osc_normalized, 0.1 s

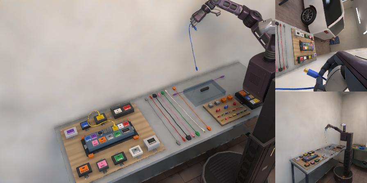R 550 108 533, 44 27 -86, -41 91 7, 0, tips 14 30 91, 16 44 92, 6 38 53, -8 36 47, -18 36 43. Base. Camera -607 1132 1311, 67 -34 -65, -50 -87 -6

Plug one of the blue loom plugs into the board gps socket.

[0.000, 0.000, 0.000, 0.000, 0.000, 0.000, 1.00, 0.000, 0.000, 0.000, 0.000, 0.000, 0.000, 0.000, 0.000, 0.000, 0.000, 0.000, 0.000, 0.000, 0.000, 0.000, 0.048, 0.117, 0.034]
